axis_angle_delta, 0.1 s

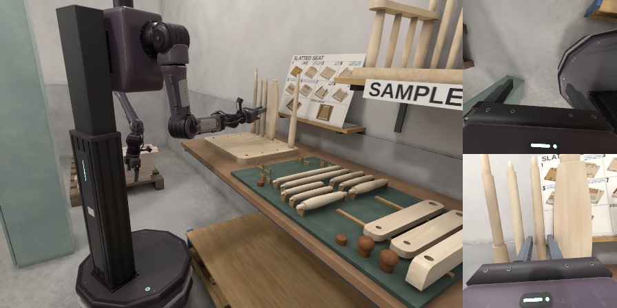R 638 -279 954, 92 -33 23, -34 -94 0, 29. L 188 269 574, -1 23 -97, -29 -93 -22, 110. Base. Camera -567 -951 1162, 77 55 -32, 59 -80 3

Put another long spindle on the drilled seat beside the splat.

right position: -2.5 1.1 0.3; rotation: 0.51 -0.82 0.25 0.1
left position: 0.0 0.0 0.0; rotation: -0.30 -0.95 -0.07 0.1
